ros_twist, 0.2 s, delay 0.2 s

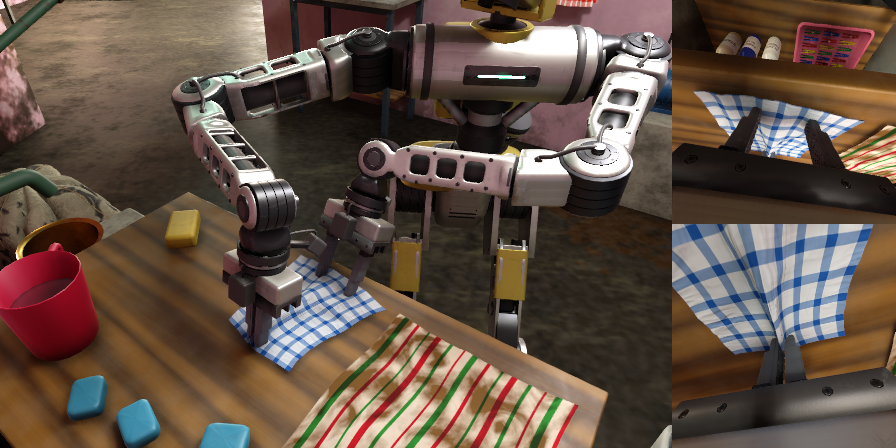R 460 -342 15, 19 -12 -97, 55 83 1, 5. L 333 -243 17, 40 -29 -87, 60 80 1, 55. Camera 888 -162 547, -79 -12 -60, -13 99 -2

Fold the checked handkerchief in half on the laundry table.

right_twist: {linear: {x: 0.000, y: 0.000, z: 0.000}, angular: {x: 0.00, y: 0.00, z: 0.00}}
right_gripper: {position: 0.007}
left_twist: {linear: {x: 0.004, y: -0.005, z: 0.000}, angular: {x: -0.01, y: -0.01, z: 0.01}}
left_gripper: {position: 0.087}
